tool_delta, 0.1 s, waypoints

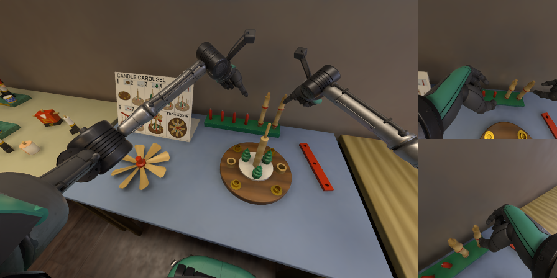R 314 339 525, -24 81 53, 91 0 41, 24, tips 15 20 124, 15 74 125, 6 44 74, -10 40 66, -22 39 60. L 118 288 524, 59 80 7, 12 -1 -99, 28, tips 15 -17 124, 15 -77 125, 6 -43 74, -10 -40 66, -22 -39 60. Base. Head 15 41. Camera 539, -2 72 69, 100 3 0

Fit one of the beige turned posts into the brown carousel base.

R500500514500500500494t500505500i500496500m500500500r500500500l500500500 L500500500500500500501t500500500i500499500m500500500r500500500l501500499 B500500500 E501496
